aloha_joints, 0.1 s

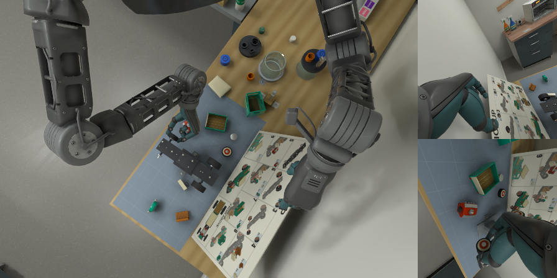R joints 63 22 -128 119 15 -103 48, 295 -155 93, 28 -81 -52, 66 56 -51, 18, tips 17 24 124, 16 68 125, 7 45 63, -10 43 56. L joints 44 17 -30 111 39 -99 12, 537 67 406, 0 0 -100, -82 57 0, 35, tips 15 -12 124, 15 -81 125, 7 -44 74, -10 -40 66. Torso joints 581. Base. Camera 492 -100 1040, -16 5 -99, 28 96 1
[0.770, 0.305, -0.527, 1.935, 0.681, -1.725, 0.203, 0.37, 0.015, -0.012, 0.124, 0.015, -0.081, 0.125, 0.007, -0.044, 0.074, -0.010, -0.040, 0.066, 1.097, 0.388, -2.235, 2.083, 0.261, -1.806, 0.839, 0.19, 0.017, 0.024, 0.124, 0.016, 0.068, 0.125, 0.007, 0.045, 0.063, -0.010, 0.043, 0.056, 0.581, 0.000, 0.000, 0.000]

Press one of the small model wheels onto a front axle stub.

[0.770, 0.305, -0.527, 1.935, 0.681, -1.725, 0.204, 0.37, 0.015, -0.012, 0.124, 0.015, -0.081, 0.125, 0.007, -0.044, 0.073, -0.010, -0.040, 0.066, 1.089, 0.378, -2.230, 2.080, 0.263, -1.817, 0.841, 0.03, 0.020, 0.065, 0.106, 0.022, 0.028, 0.106, 0.007, 0.045, 0.064, -0.011, 0.043, 0.056, 0.581, 0.000, 0.000, 0.000]
